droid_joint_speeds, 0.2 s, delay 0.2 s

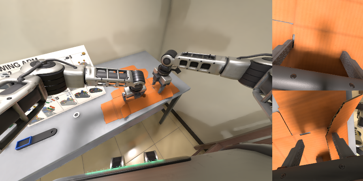R joints 72 44 -88 92 80 -75 123, 469 -194 50, 2 10 -99, -96 -26 -4, 63. L joints 78 2 -107 82 64 -75 103, 444 -40 17, 26 7 -96, 26 -96 0, 109. Torso joints 426. Base. Head -8 52. Camera 112 -10 493, 62 -9 -78, -14 -99 0

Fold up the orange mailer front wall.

[0.18, 0.33, 0.05, 0.60, -0.01, -0.36, 0.28, 0.54, 0.00, 0.00, 0.00, 0.00, 0.00, 0.00, 0.00, 0.00, 0.001, 0.000, 0.000, 0.00, 0.00, 0.00]
